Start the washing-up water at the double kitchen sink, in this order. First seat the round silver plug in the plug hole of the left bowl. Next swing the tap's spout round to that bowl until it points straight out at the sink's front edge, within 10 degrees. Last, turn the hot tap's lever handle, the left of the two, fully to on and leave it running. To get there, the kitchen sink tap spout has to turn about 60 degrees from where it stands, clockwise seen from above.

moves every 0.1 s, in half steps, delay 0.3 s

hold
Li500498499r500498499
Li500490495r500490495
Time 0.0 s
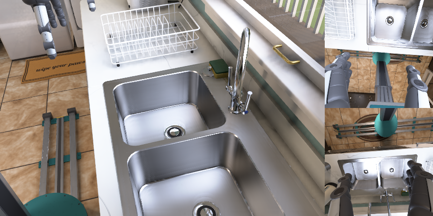C542 R432580403500600500476500597126t500425645i523574647m500574647r477574647e427517320 L441585474500600500524500403126t500576645i523426647m500426647r477426647e399540545

Li500486493r500486493
Li500480489r500480489
Li500485491r500485491
Li500487491r500487491
Li500491493r500491493
hold
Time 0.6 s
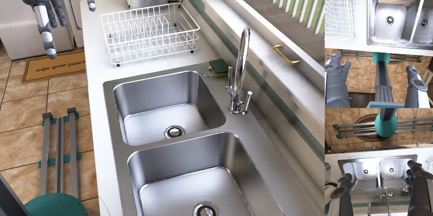C542 R433580403500600500476500597126t500425645i523574647m500574647r477574647e427517320 L441585474500600500524500403126t500576645i523408638m500426647r477408638e399540545

hold
R500504500 L500504500
R500514500e500514500 L500514500e500514500
R500530500e500532500 L500530500e500530500
R500542500e500542500 L500542500e500542500
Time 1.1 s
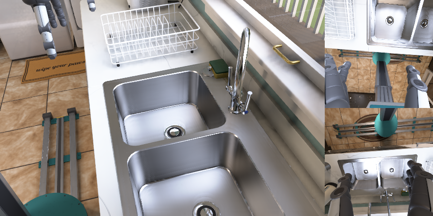C542 R433580403500600500476500597126t500425645i523574647m500574647r477574647e427517320 L441585474500600500524500403126t500576645i523398630m500426647r477398630e399540545

R502550499e500542500 L503550501e501546502
R500550500e500542500 L503550501e501544502
R500542500e500542500 L500542500e500542500
R500540500e500542500 L497540499e500542500
R500540500e500542500 L500540500e500542500
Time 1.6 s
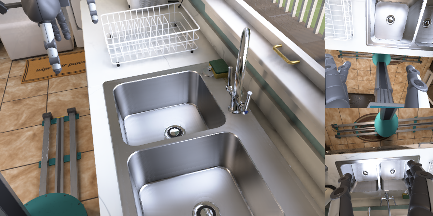C542 R433592403500600500476500597126t500425645i523574647m500574647r477574647e427528320 L441597474500600500524500403126t500576645i523398630m500426647r477398630e400550546

R500542500e500542500 L500542500e500542500
R500542500e500542500 L500540500e500540500
R500540500e500540500 L500540500e500540500
R500538500e500540500 L500540500e500540500
R500534500e498538501 L500536500e500538500
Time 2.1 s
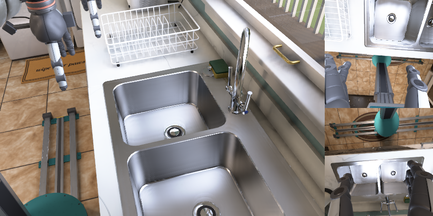C542 R433603403500600500476500597126t500425645i523574647m500574647r477574647e427540320 L440609474500600500524500403126t500576645i523398630m500426647r477398630e400562546

R500526500e497536499 L500524500e499532498
Re498520501 L500510500
hold
hold
hold
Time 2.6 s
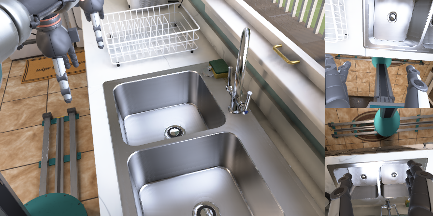C542 R433611403500600500476500597126t500425645i523574647m500574647r477574647e427548320 L441616474500600500524500403126t500576645i523398630m500426647r477398630e399570545

hold
L511508503501500497500t500498500m500502500
L523514508t500492500m500508500
L539522512502500492500t500488500m500512500
L555530520502500487500t500489500m500511500
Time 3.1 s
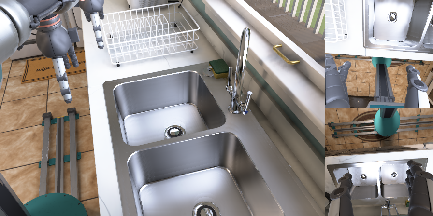C542 R433611403500600500476500597126t500425645i523574647m500574647r477574647e427549320 L441617475501600500524500403126t500575645i523398630m500427647r477398630e399571545

L569538525503500485500t500491499m500511499
L579544527505500484500t500493500m500511500
L582546527505500481500t500494500m500511500
L585546528505500481500t500494500m500512500
L585546528504500482500t500493499m500512500e512518493
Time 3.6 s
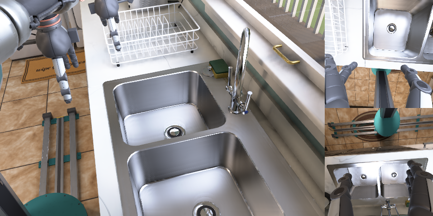C542 R432611403500600500476500597126t500425645i523574647m500574647r477574647e427549320 L458626480511599503524500403098t500560645i523398630m500445647r477398630e402576545

L583546529504500482500t500492499m500512500
L583544529504500479500t500492500m500512500
L583546529504500479500t500491500m500511500
L585546528504500479500t500491500m500505500
L585548528505500481500t500490500m500504500
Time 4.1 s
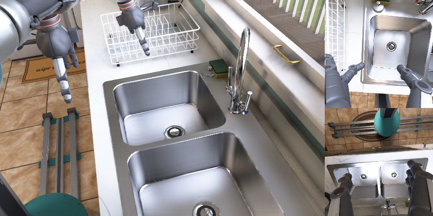C542 R433611403500600500476500597126t500425645i523574647m500574647r477574647e427549320 L481638488527596507524500403071t500551645i523398630m500462647r477399630e406582543

L585546528505500481500t500491500
L583546529504500479500t500489500
L582548527504500479500t500493499i500500499m500512497r500500499
L583546529505500481500t500499500i500499499m500501500r500499499
L585546528504500482500t500499500m500499500
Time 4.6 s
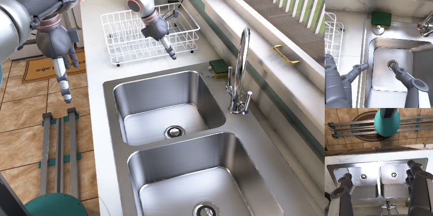C542 R433611403500600500476500597126t500425645i523574647m500574647r477574647e427548320 L504651496543590511524500403051t500538645i523398630m500469647r477399630e412591538

L584546526503500480500t500497500m500495501
L575542524504500482500i500497497r500497497
L563534522505500484500i500497497r500497497
L546524516502500487500m500499500
L530514508502500492500
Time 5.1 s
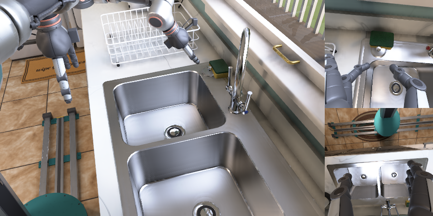C542 R433611403500600500476500597126t500425645i523574647m500574647r477574647e427548320 L527663504556582514524500403045t500533645i523400631m500471646r477400631e418603527

L514506504502498495500
hold
L500500500
hold
Lt500497500i500498498m500502500r500498498
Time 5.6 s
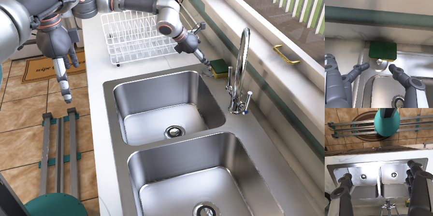C542 R433611403500600500476500597126t500425645i523574647m500574647r477574647e427549320 L534667507561578515524500403045t500532645i523400631m500470646r477400631e420607522

L504508500t500495500m500505500
L510516501t500495500
L517528502t500496499m500506499
L523536503500502500500t500487497i500500499m500518495r500500499
L518538504t500496499i500497497m500505499r500497497
L513530502t500491498i500499499m500511497r500499499
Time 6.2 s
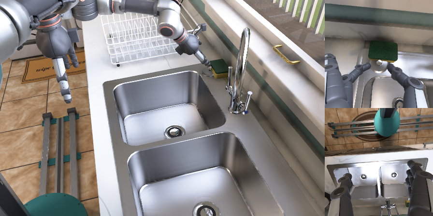C542 R432611403500600500476500597126t500425645i523574647m500574647r477574647e427549320 L536670507561578515524500403035t500528645i523401632m500475646r477401632e421610519

L507520501t500500502i500495495m500498503r500495495
L504510500t500494502m500503503
L502506499t500497501m500499501
Lt500497499i500497497m500507497r500496497
Lt500493497i500498498m500513495r500498498
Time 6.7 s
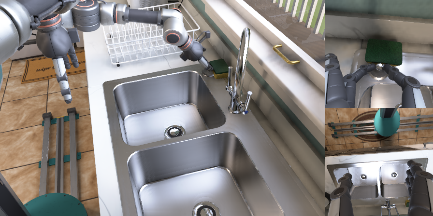C542 R432611403500600500476500597126t500425645i523574647m500574647r477574647e427549320 L539677507561578515523500403019t500520645i523402634m500484646r477402634e423616511

Li500499499m500514495r500499499
Lt500492497r500501501
Lt500491497i500498498m500514495r500504503
L498502501t500490497i500498498m500515495r500504503
L495502498499500503500t500489496i500498498m500517493r500502502
L490504499498500505500t500488496i500497498m500518493r500503502
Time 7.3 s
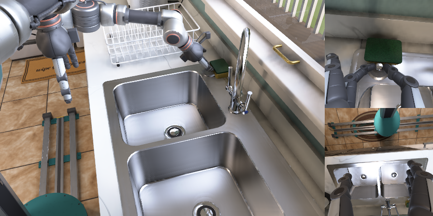C542 R432611403500600500476500597126t500425645i523574647m500574647r477574647e427549320 L539677507561578515523500403016t500519644i523404635m500486646r477401632e423616511

L486508496498500508500m500519492
L486510496498498513500t500487495i500497498
L489510497498500513500t500486495i500499499m500519491r500503502
L491506496496500509500t500490496m500511495r500503502
L494504497t500490496i500501500m500512495r500504502
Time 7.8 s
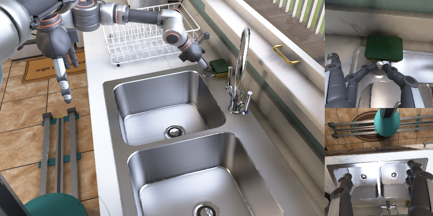C542 R432611403500600500476500597126t500425645i523574647m500574647r477574647e427549320 L537678507558580514524500403012t500517644i523405636m500488645r477406636e423616512

L496500500499500503500t500502503i500493494m500491505r500489491
L498500501t500496499i500495496m500505499r500490493
Lt500504502i500495496m500492504r500491494
Lt500502502i500497497r500496496
L500500500t500503502m500492503
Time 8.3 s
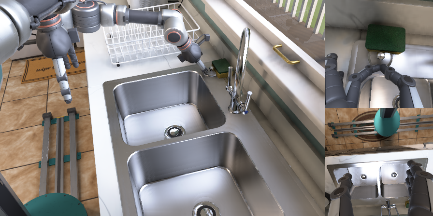C542 R433611403500600500476500597126t500425645i523574647m500574647r477574647e427549320 L535680506552584512524499403000t500511643i523404634m500497643r477408637e423616510

L500500500501500497500t500510502m500490501r500498498
L502500499t500518501m500486500r500496496
L502498499503500494500t500519501r500496496
L501496497503500489500t500516500m500493500
L499494498502500487500t500504500
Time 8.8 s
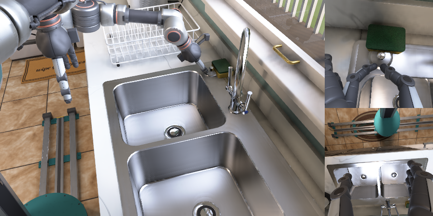C542 R432611403500600500476500597126t500425645i523574647m500574647r477574647e427549320 L535679506553584513524500403011t500515645i523398629m500486647r477401632e423616511

L500492500502500487500t500497499
L504492500503500489500
L509496500502500492500t500496500
L516498500502500495500
L524500505
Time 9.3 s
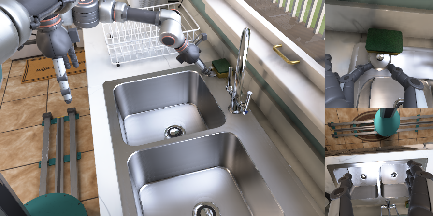C542 R432611403500600500476500597126t500425645i523574647m500574647r477574647e427549320 L535678506561578515524500403034t500528645i523398629m500477647r477401632e421614518

L525500507
L518502504
L508502502
hold
hold
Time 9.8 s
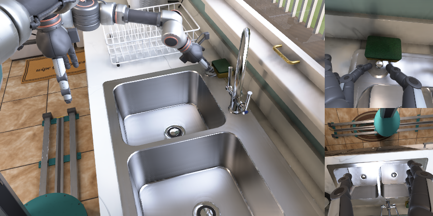C542 R433611403500600500476500597126t500425645i523574647m500574647r477574647e427549320 L540677507563576516524500403031t500525645i523398629m500477647r477401633e423616512

Lt500498500m500501500r500496497
L502500499t500493500m500507500
Lt500488500m500512500
Lt500495500m500504500
Lt500489496i500502502m500515494r500501501
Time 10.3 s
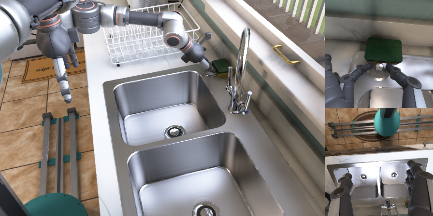C542 R433611403500600500476500597126t500425645i523574647m500574647r477574647e427549320 L541678507564576516524500403030t500524645i523398629m500477647r477400631e423617509

Lt500479490i500504503m500531483r500505504
Lt500470482i500506505m500543470r500506505
Lt500472484i500506505m500542472r500506505
Lt500477489i500506505m500535480r500506505
Lt500484493i500507505m500528487r500506505
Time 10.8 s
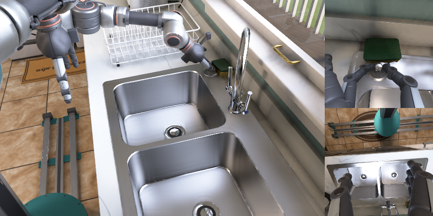C542 R433611403500600500476500597126t500425645i523574647m500574647r477574647e427549320 L541678507564576516524500403014t500517644i523400631m500485646r477401632e423617509

Lt500488496i500507504m500522491r500507505
Li500507504
Li500507504
Li500506504r500502501
Li500506503r500502501
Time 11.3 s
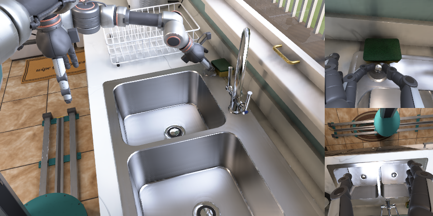C542 R433611403500600500476500597126t500425645i523574647m500574647r477574647e427549320 L541678507564576516524500403014t500516644i523409638m500484646r477409638e423617509

L498500501i500506503r500502501
L493502499499500503500i500506503r500503502
L487504498498502508500
L485508497498502513500
L486510496496500514500
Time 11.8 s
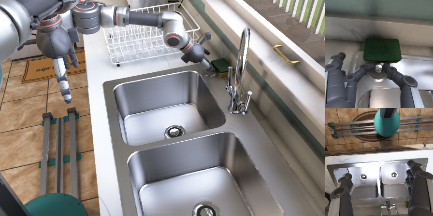C542 R433611403500600500476500597126t500425645i523574647m500574647r477574647e427549320 L541678507563576516524500403014t500517645i523420644m500485646r477413641e423617510

L488512495497500511500t500483493m500526488r500499499
L492514498498500508500t500480491m500530485
L495512498498500505500t500477489m500534481r500500499
L495512498498500505500t500475487m500537478r500502501
L494512501t500473485m500540474r500504502
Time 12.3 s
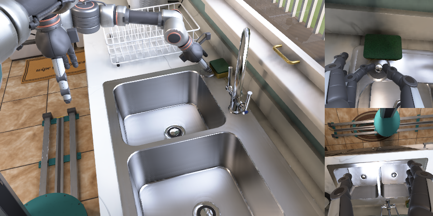C542 R432611403500600500476500597126t500425645i523574647m500574647r477574647e427549320 L537678506556581514523500403014t500516644i523423645m500485646r477415642e424616508

L494510501499500503500t500472484m500542472r500505502
L493510499
L495510498499500503500r500503501
hold
hold
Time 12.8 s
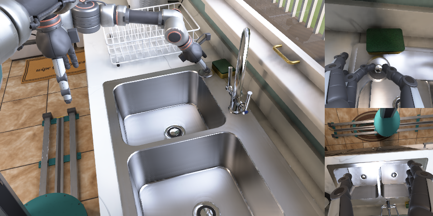C542 R432611403500600500476500597126t500425645i523574647m500574647r477574647e427549320 L536679506554583513523500403012t500515644i523423645m500485645r477420644e423616509

hold
L496510500
L494510501
L493512499
L493512499
hold
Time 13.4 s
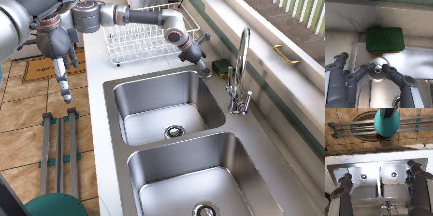C542 R432611403500600500476500597126t500425645i523574647m500574647r477574647e427549320 L536679506554583513523500403012t500515644i523423645m500485645r477421644e423616510

hold
hold
L496512500
hold
L493512499
L491512500
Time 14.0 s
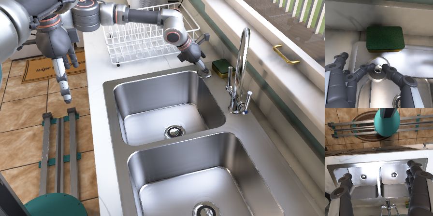C542 R432611403500600500476500597126t500425645i523574647m500574647r477574647e427549320 L535679505554583513523500403012t500515643i523423645m500485645r477421644e423616511

L493512499
hold
L496512500
hold
hold
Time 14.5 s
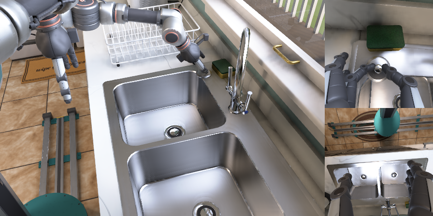C542 R432611403500600500476500597126t500425645i523574647m500574647r477574647e427549320 L534679505554583513523500403012t500515643i523423645m500485645r477421644e423615513

L496502500
L492492498
L486474492500498496500t500476487m500533477r500501501
L479460487502500492500m500529480
L474464487502500492500t500507504i500475484m500491506r500476484
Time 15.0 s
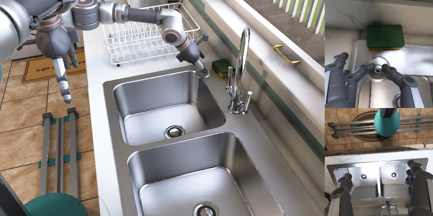C542 R432611403500600500476500597126t500425645i523574647m500574647r477574647e427549320 L534679505553584513523500403000t500511642i523423645m500494642r477421644e422615514

L484480493t500504502m500497503r500476484
Lt500492497i500485491m500514494r500486491
Lt500501502i500493494m500496502r500493494
Lt500498500i500501500m500503499r500500501
Lt500502502i500499499m500493503r500499500
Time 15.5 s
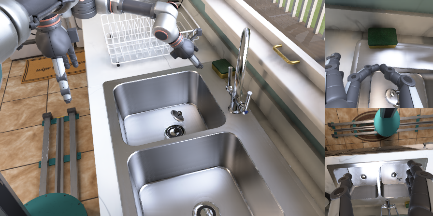C542 R432611403500600500476500597126t500425645i523574647m500574647r477574647e427549320 L529671503558580514524500403000t500511643i523402633m500494644r477402633e419608524

Li500497498m500495502r500498498
hold
Lr500497497
Lr500498498
hold
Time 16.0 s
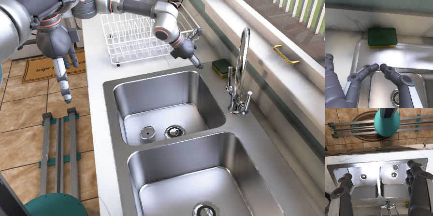C542 R432611403500600500476500597126t500425645i523574647m500574647r477574647e427549320 L529671503558581514524500403003t500512645i523398630m500491646r477400632e419608524

hold
hold
Lr500497498
hold
Lr500496496
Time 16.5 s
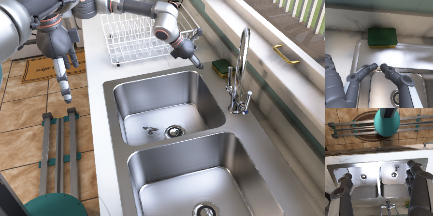C542 R433611403500600500476500597126t500425645i523574647m500574647r477574647e427549320 L529671503557581514524500403005t500512645i523397629m500490646r477402633e419608524

Lr500497497
hold
hold
hold
hold
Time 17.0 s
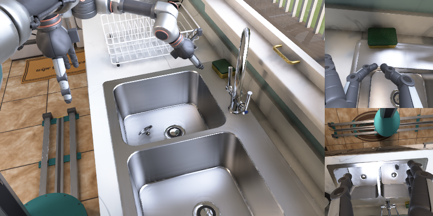C542 R433611403500600500476500597126t500425645i523574647m500574647r477574647e427549320 L529671503557581514524500403005t500512645i523397629m500490646r477398630e419608524

hold
hold
hold
hold
hold
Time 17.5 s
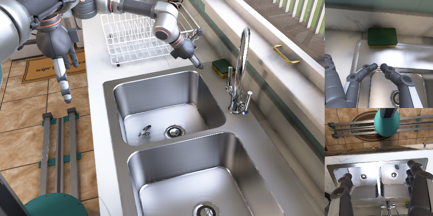C542 R433611403500600500476500597126t500425645i523574647m500574647r477574647e427549320 L529672503557581514524500403005t500512645i523397629m500490646r477398629e419608524

hold
hold
hold
hold
hold
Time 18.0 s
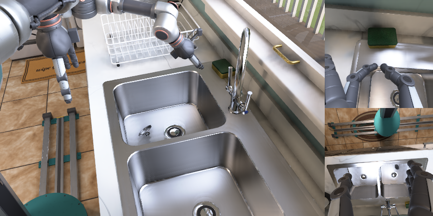C542 R433611403500600500476500597126t500425645i523574647m500574647r477574647e427549320 L529672503557581514524500403005t500512645i523397629m500490646r477398629e419608524

hold
hold
hold
hold
hold
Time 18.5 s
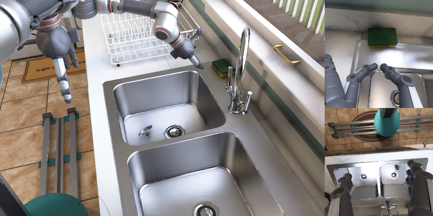C542 R433611403500600500476500597126t500425645i523574647m500574647r477574647e427549320 L529672503557581514524500403005t500512645i523397629m500490646r477398629e419608524

hold
hold
hold
Lt500502501i500501501m500498501
Lt500514505i500506505m500486505r500506505
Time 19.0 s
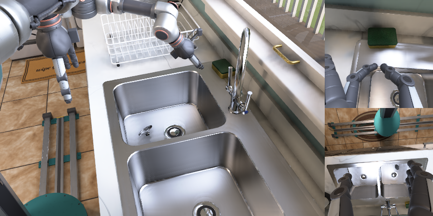C542 R433611403500600500476500597126t500425645i523574647m500574647r477574647e427549320 L529672503557581514524500403005t500512645i523397629m500490646r477398629e419608524

Lt500535507i500514511m500464506r500516512
Lt500553502i500519513m500455503r500524515
Lt500549496i500520511m500454496r500522512
Li500515508m500467494
Lt500519494i500510504
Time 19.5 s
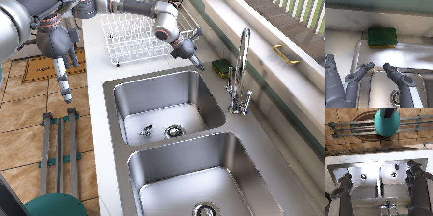C542 R433611403500600500476500597126t500425645i523574647m500574647r477574647e427549320 L529672503557581514524500403048t500532651i523406636m500467653r477407637e419608524

Li500505502m500492497
Lt500505498
hold
hold
hold
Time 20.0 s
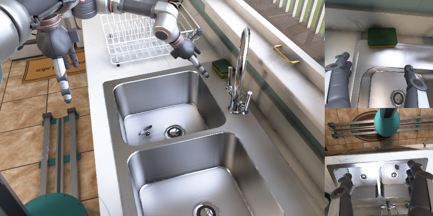C542 R433611403500600500476500597126t500425645i523574647m500574647r477574647e427549320 L529672503557581514524500403126t500574646i523426647m500427647r477425646e419608524

L495502496499498503500t500496500i500505500m500505500r500506501
L488504491497496504500t500490500i500510500m500510500r500511501
L480506484497494506500t500489500i500511500m500512500r500513500
L473510476497490511500t500491499i500511499m500511499r500511499
L464512469494488515500t500493499i500511499m500511499r500511499
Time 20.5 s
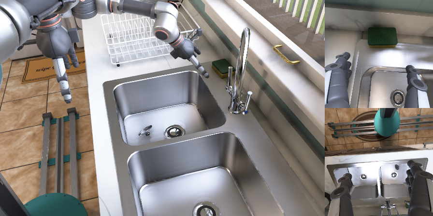C542 R433611403500600500476500597126t500425645i523574647m500574647r477574647e427549320 L528672502556581514525500403126t500573646i523429647m500429647r477429647e419608524

L460514465494486517500t500494500i500511500m500511500r500512500
L458516466494484517500t500493500i500512500m500513500r500513500
L457516464494486517500t500493499i500513500m500513500r500513500
L457514464494486517500t500492499i500512500m500512500r500512500
L459516463494486517500t500491499i500512500m500512500r500512500
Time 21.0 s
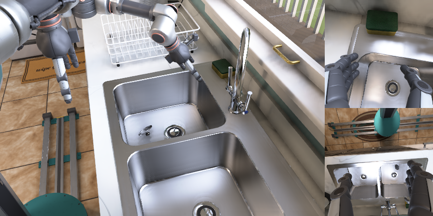C542 R433611403500600500476500597126t500425645i523574647m500574647r477574647e427549320 L520675496546587515534499406097t500561645i523446646m500446646r477446646e420607523

L460520465496484518500t500490500i500511500m500510500r500505500
L460524465496484518500t500489500i500505500m500505500r500505500
L463528466498484517500t500489500i500504500m500504500r500504500
L464532465501484518500t500490500m500502500
L464536465502484520500t500498500r500502500
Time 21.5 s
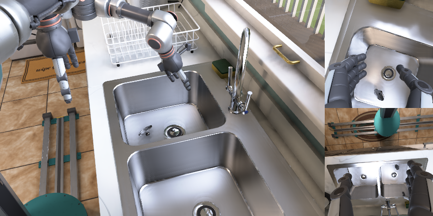C542 R433611403500600500476500597126t500425645i523574647m500574647r477574647e427549320 L507680485528595516548501413065t500548645i523465647m500465646r477464646e422609518

L463538466504482519500t500488498i500508499m500508499r500508499
L464538468503482517500t500496500i500501500m500501500r500501500
L465538467503484517500t500496500m500499500
L464540468503484517500t500499501
L464538465503482517500
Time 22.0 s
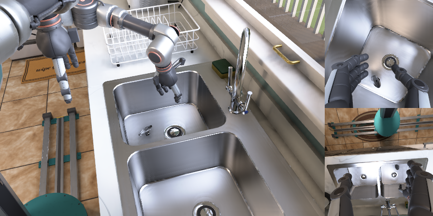C542 R433611403500600500476500597126t500425645i523574647m500574647r477574647e427549320 L496690475509597520561511422047t500536644i523471646m500471646r477470646e424614507

L464538465503482517500i500499500
L465538467503484517500
L464538468504484519500
L464538468503482517500
L467534470502484515500
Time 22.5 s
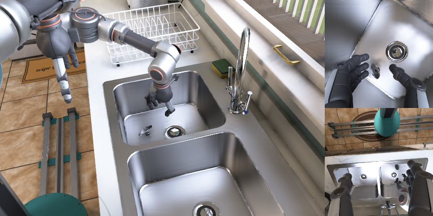C542 R433611403500600500476500597126t500425645i523574647m500574647r477574647e427549320 L486700466490597522570523433048t500534645i523469647m500468646r477469646e424622495

L472530475502488512500
L481520483503492510500
L490512490501494506500
L494506494
hold
